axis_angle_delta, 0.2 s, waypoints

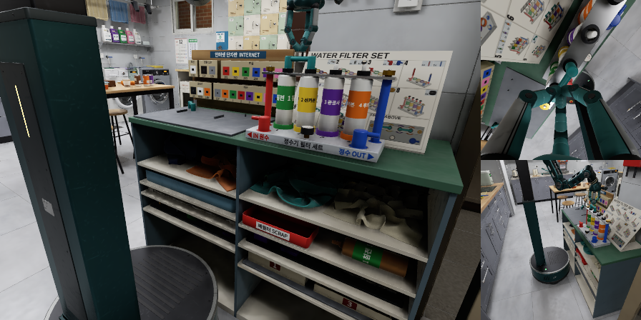R 402 -330 1030, 0 0 -100, -100 -1 0, 0, tips 0 -8 152, 7 4 152, -7 4 152. Base. Camera -370 -635 983, 79 51 -35, 55 -83 2

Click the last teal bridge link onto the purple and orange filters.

position: 0.5 2.3 1.0; rotation: 0.00 -0.01 1.00 4.9; gripper: 1.7; thumb: 0.0 -1.4 0.0; index: 1.2 0.7 0.0; middle: -0.9 0.5 0.0
base: 0.0 0.0 0.0
